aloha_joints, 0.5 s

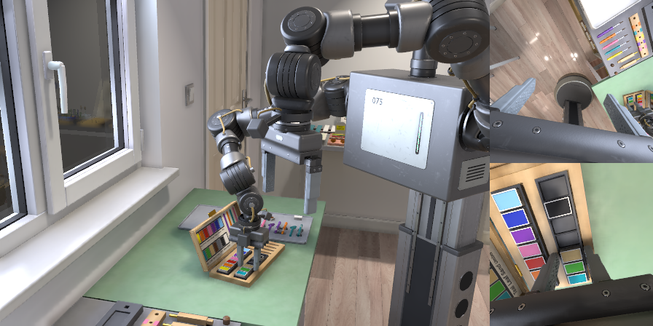R joints 66 46 -104 115 -67 -28 124, 370 -295 37, 0 0 -100, -52 85 0, 41. L joints 129 10 -128 75 -72 44 149, 598 178 457, 0 0 -100, 0 -100 0, 110. Torso joints 807. Base. Camera 1089 809 756, -51 -81 -29, -85 53 2
[2.244, 0.176, -2.235, 1.313, -1.251, 0.768, 2.605, 1.00, 1.144, 0.802, -1.812, 1.999, -1.172, -0.492, 2.156, 0.37, 0.807, 0.000, 0.000, 0.000]

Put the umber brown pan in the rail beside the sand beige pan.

[2.244, 0.177, -2.235, 1.313, -1.251, 0.767, 2.606, 1.00, 1.164, 0.816, -1.806, 2.037, -1.200, -0.483, 2.186, 0.37, 0.807, 0.000, 0.000, 0.000]
